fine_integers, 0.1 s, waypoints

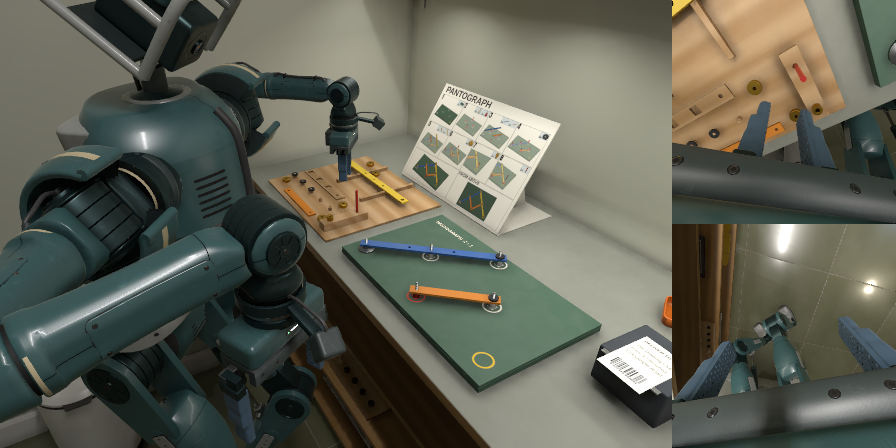R 311 -312 231, -1 0 -100, -38 -92 0, 110. L 220 456 135, 0 -1 -100, -3 -100 1, 30. Base. Camera 466 -663 676, -20 83 -52, 97 22 -3
31112,-31243,23135,30806,-6147,-86,11000,21956,45575,13524,31340,-502,11,2959,0,0,0

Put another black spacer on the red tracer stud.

31110,-31292,23045,30801,-6145,-89,11000,18934,48533,12825,31419,401,-50,2959,-3,-8,1
